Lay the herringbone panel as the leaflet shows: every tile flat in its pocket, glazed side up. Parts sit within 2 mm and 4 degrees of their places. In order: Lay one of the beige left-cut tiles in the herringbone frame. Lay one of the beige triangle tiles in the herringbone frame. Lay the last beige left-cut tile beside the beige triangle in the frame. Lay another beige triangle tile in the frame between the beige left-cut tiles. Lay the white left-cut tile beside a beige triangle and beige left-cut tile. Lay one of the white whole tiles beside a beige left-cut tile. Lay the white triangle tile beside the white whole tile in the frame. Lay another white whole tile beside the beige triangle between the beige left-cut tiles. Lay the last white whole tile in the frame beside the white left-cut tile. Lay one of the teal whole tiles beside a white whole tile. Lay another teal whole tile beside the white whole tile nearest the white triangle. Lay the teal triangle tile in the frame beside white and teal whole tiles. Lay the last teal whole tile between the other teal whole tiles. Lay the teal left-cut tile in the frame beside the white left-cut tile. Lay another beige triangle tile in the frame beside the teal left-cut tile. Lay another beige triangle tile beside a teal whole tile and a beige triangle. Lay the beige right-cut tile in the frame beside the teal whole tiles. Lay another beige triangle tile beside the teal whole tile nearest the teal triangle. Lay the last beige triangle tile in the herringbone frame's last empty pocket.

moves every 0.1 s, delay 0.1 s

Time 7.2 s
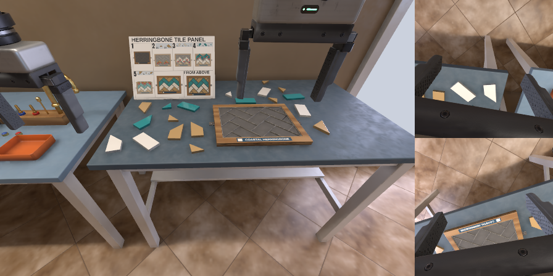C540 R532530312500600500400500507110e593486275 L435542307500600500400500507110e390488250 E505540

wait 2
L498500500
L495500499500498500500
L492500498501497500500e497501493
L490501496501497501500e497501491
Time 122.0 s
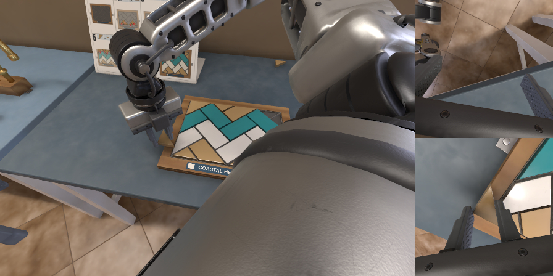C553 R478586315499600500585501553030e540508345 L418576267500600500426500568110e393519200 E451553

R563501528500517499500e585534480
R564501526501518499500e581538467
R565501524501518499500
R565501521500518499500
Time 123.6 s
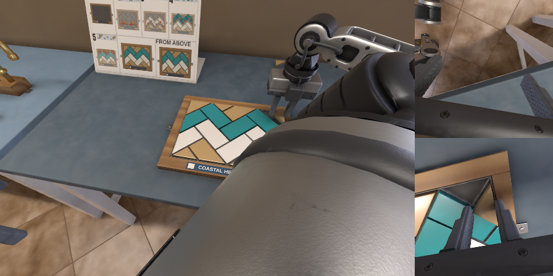C553 R556589339500600501598500483030e610539291 L418576267500600500426500568110e393519200 E451553

R499506500
R499507499
R500506499
R500505500
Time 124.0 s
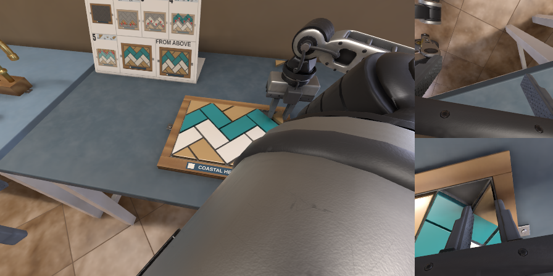C553 R555591339500600500599500483030e610539291 L418576267500600500426500568110e393519200 E451553

R500504500
hold
R500500500
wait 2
R500500500500500500510
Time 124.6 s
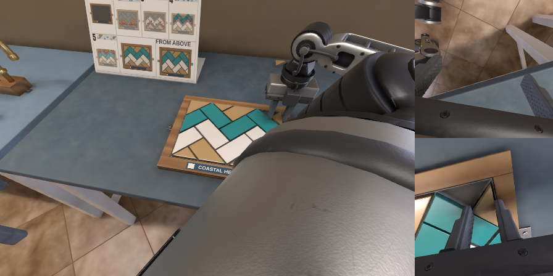C553 R555592339500600500599500483030e610539291 L418576267500600500426500568110e393519200 E451553

R500500500500500500509
hold
hold
R500498500
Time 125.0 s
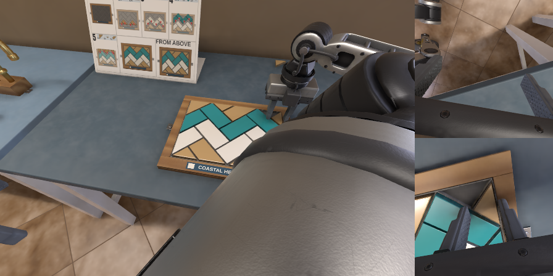C553 R555592339500600500599500483039e610539291 L418576267500600500426500568110e393519200 E451553

R500495500
R501490502500501500500
R501485505
R504486515502504499516e498501508
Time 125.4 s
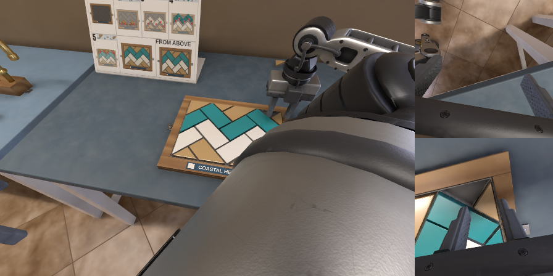C553 R556589340500600501598500482039e610538291 L418576267500600500426500568110e393519200 E451553

R508491530505508498500e497501512
R512496544507512498500e495500517
R515499555509514497500e493496523
R517501560510515496500e490494528
